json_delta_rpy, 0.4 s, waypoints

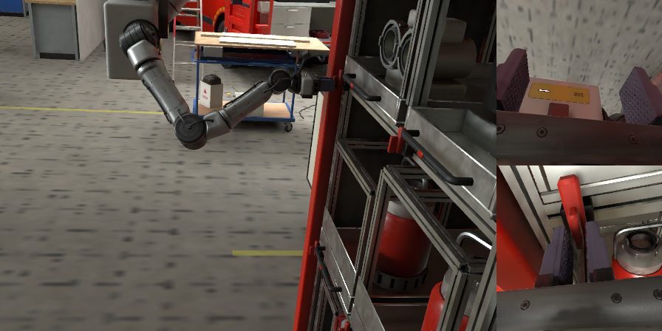R 684 -387 1516, 100 1 0, 1 -100 0, 17. L 379 -13 1727, 0 0 -100, 0 -100 0, 94. Camera 268 -1982 1932, 9 91 -41, 100 -7 7

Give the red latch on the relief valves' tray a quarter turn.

{"right": {"position": {"x": 9.3, "y": -0.1, "z": -0.1}, "grip": 0.00}}
